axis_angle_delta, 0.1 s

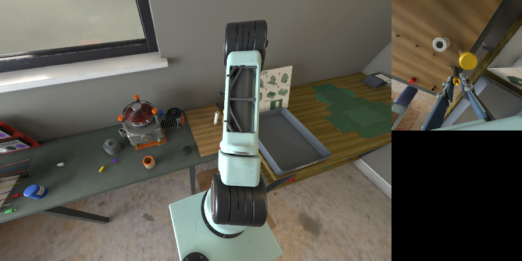R 475 -294 877, -12 -12 -99, 70 -72 0, 18. Base. Camera -9 110 1538, 57 -20 -79, -33 -94 0

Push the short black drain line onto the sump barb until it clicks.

position: -0.1 0.6 3.0; rotation: -0.94 -0.14 0.32 3.3; gripper: 0.0
base: 0.0 0.0 0.0
